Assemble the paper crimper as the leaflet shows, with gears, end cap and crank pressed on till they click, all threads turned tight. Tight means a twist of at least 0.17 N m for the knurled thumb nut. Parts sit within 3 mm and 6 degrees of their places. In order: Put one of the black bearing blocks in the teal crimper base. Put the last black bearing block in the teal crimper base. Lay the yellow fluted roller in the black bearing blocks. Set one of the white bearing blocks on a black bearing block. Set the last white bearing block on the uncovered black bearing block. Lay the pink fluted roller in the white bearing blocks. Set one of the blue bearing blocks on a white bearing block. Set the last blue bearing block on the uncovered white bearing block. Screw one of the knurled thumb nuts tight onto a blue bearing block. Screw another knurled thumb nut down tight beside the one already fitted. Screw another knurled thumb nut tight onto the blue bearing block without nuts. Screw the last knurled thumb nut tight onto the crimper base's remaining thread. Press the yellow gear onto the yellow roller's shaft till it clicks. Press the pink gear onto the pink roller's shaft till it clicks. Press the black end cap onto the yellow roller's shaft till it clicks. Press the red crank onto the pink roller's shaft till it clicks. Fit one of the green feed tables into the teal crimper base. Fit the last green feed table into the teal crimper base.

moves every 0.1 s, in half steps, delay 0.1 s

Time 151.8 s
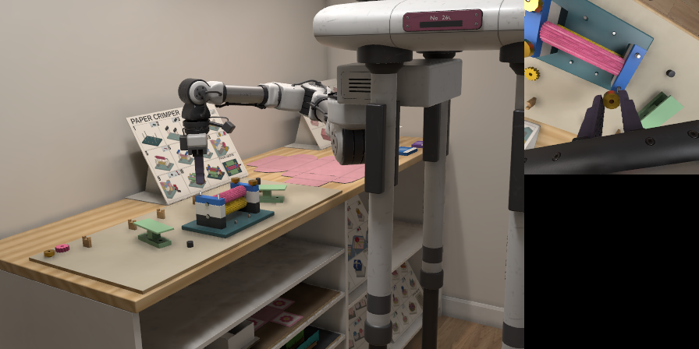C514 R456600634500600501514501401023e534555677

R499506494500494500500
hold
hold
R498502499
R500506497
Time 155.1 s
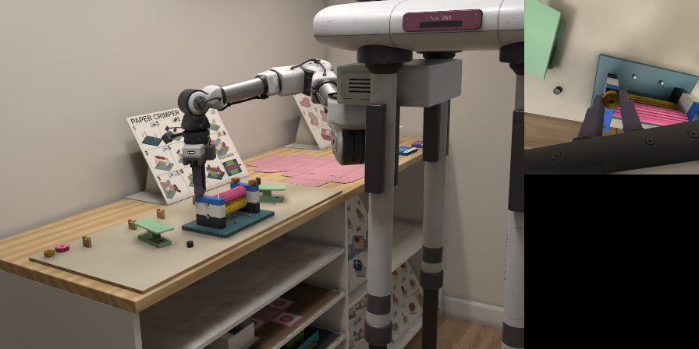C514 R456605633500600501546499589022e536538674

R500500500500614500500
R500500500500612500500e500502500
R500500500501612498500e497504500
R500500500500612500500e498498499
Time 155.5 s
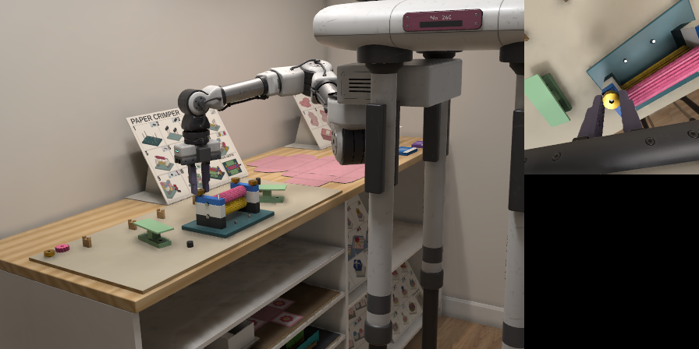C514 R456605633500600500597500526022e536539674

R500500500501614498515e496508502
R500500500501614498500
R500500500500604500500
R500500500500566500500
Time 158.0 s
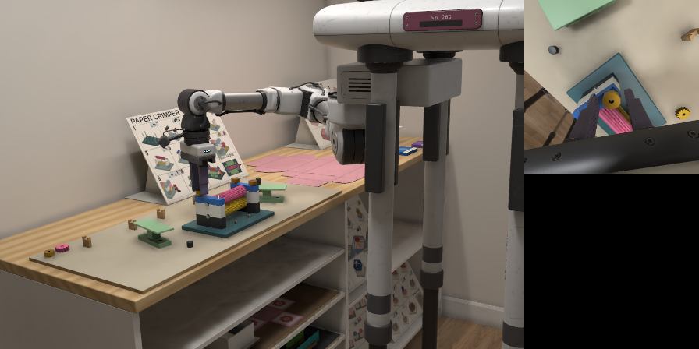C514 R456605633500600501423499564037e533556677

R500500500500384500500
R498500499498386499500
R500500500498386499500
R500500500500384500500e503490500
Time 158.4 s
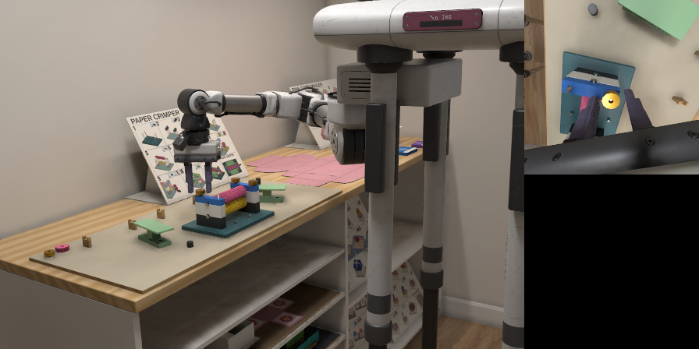C514 R456605633500600500400500495037e533560677

R500500500500384500500
R500500500500386500500
R500500500500386500500
R500500500500384500500
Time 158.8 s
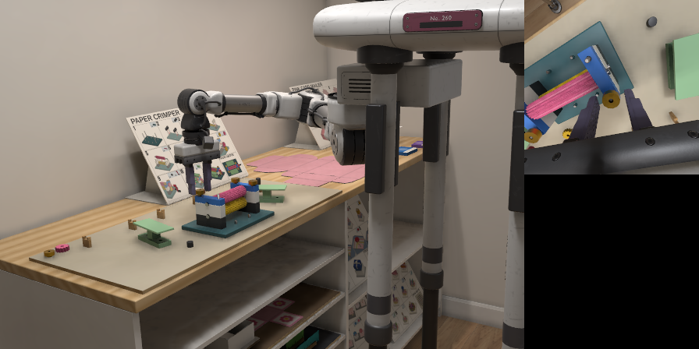C514 R456605633500600501438500421037e533560678

R500500500500384500463e501484498
R500500500500386500500
R500500500500394500500
R500502500500432500500
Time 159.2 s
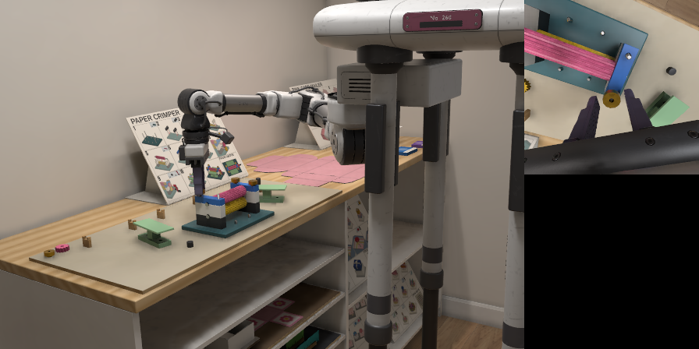C514 R456605633500600501523501403024e533560678

R500500500500474500500
hold
hold
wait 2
R500500500500548500500
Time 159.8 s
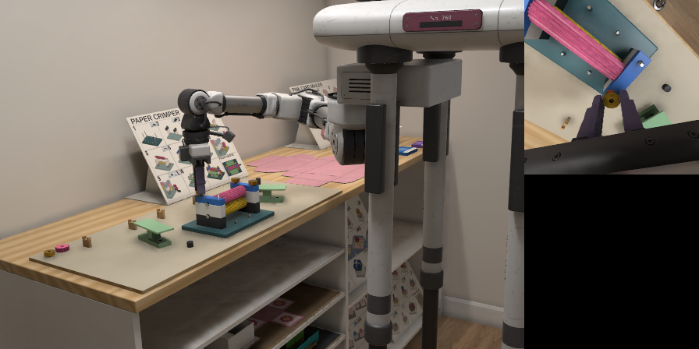C514 R456605633500600501528501404024e533560678

R500500500500594500500
R500500500500612500500
R500502500500612500500
R500502500500612500500
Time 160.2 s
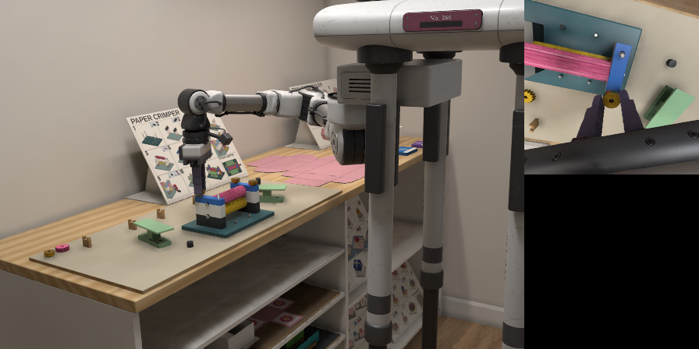C514 R456605633500600501464500407024e533556677

R500502500500612500500
R500502500500612500500
R500502500500612500500
R500502500500614500500
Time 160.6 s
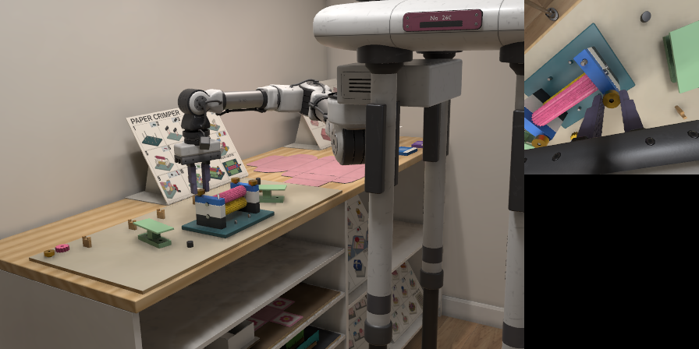C514 R456605633500600501407500464024e534551677

R500502500501614498500
R500502500500612500500
R498502499500612500500
R498502499500612500500
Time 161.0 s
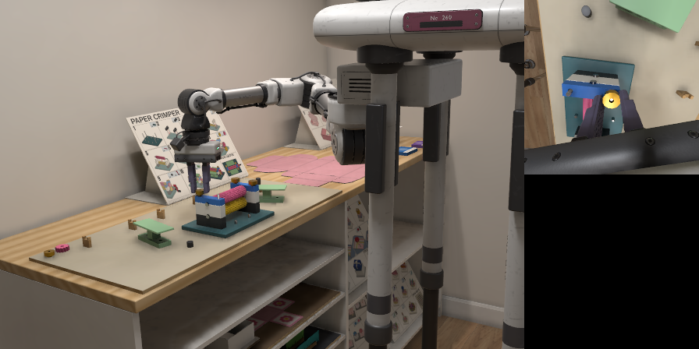C514 R456605633500600501411499545024e535545676

R498502499500614500500
R498502499500614500500
R498502499502612501500
R498502499500612500500e500490497
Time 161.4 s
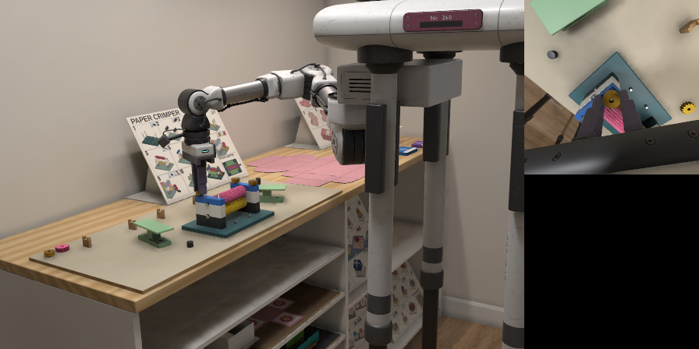C514 R456605633500600500474500597024e536539674

R498502499500612500500e498500499
R497502500501612498500e498496499
R497502500500612500500e496510502
R499502502503614500500
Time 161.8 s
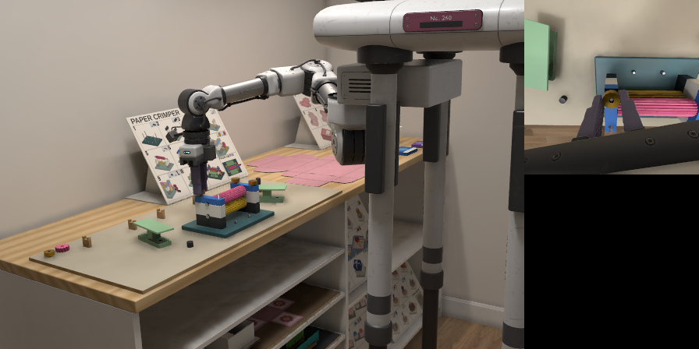C514 R456605633500600500554500584024e536539674

R499502502503614500500e498488496
R499502502502612501500e499506502
R499502502502612501500
R499502502501614498500e497504500
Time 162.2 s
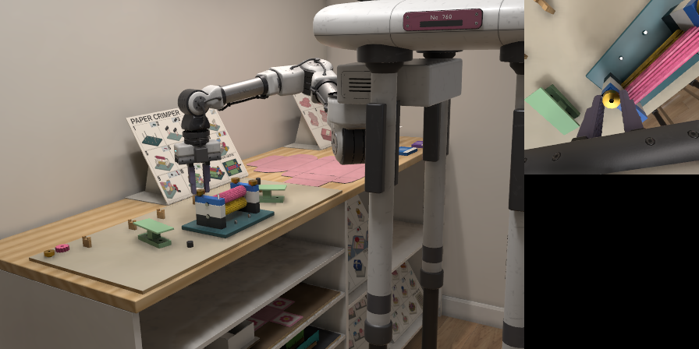C514 R456605632500600500599500516024e536538673

R499502502501610498513e498510503
R499502502500590500500
R500502500500566500500
R500502500500536500500
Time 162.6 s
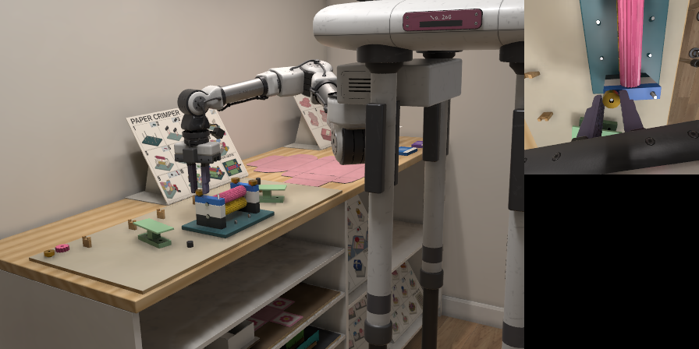C514 R456605633500600500585500447033e536537673

hold
hold
hold
hold
R500498500500452500500
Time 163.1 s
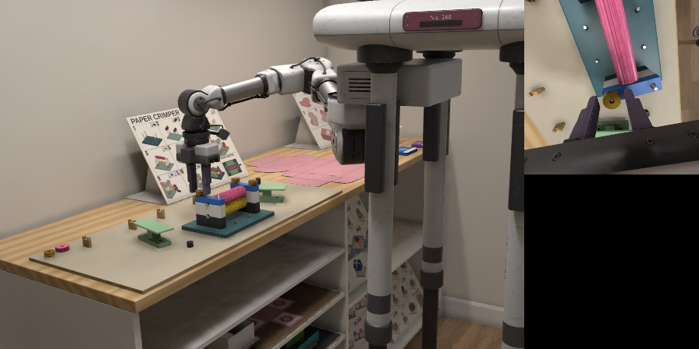C514 R456605633500600500579500438037e536537673

R500498500500404500500e496532509
R500500500500384500500
R500500500500382500500
R500500500500382500500
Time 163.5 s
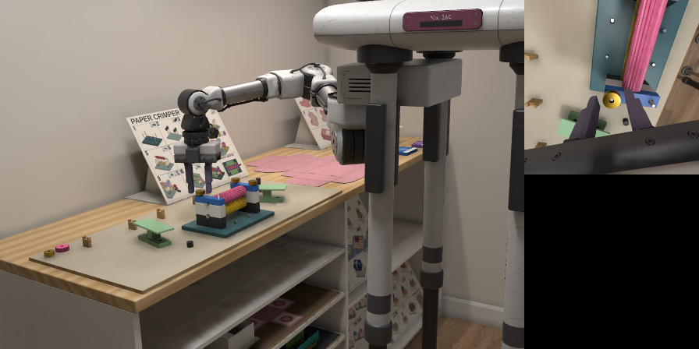C514 R456605633500600500600500501037e535543675

R500500500500384500500
R500500500500384500500
R500500500500382500500e495534507
R500500500500382500500
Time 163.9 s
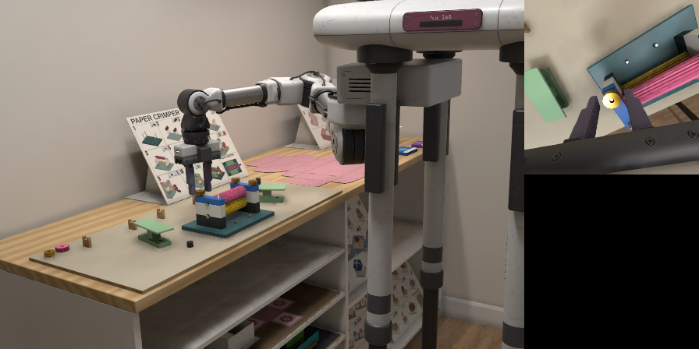C514 R456605633500600501564499577037e534550676

R500500500500384500500
R500500500500384500500
R500500500500382500500
R500500500498382499500
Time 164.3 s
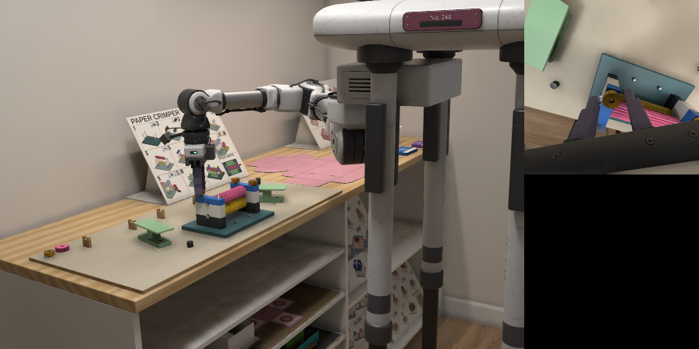C514 R456605633500600501483499598037e533554677

R500502500498382499500
R500500500500384500500
R500500500500384500500e494526501
R500500500500382500500
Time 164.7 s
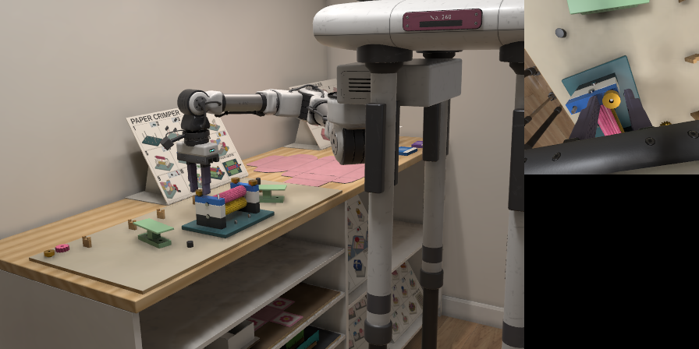C514 R456605633500600501414499550037e533559677

R500502500498382499500e504490501
R500500500498382499500
R500498500500384500500
R500500500500384500500
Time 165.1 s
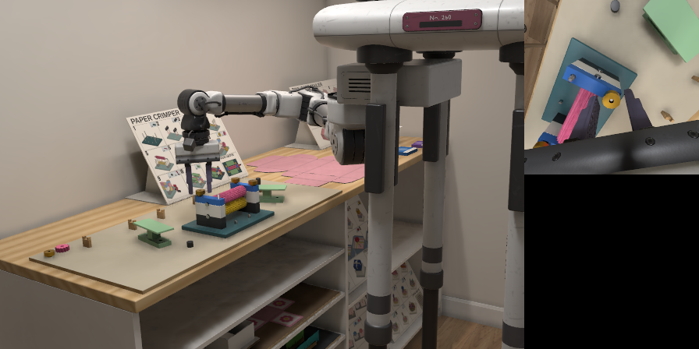C514 R456605633500600501410500456037e533559677

R500502500500382500500
R500500500500382500500e503488500
R500500500500384500463e506474499
R500500500498384499500
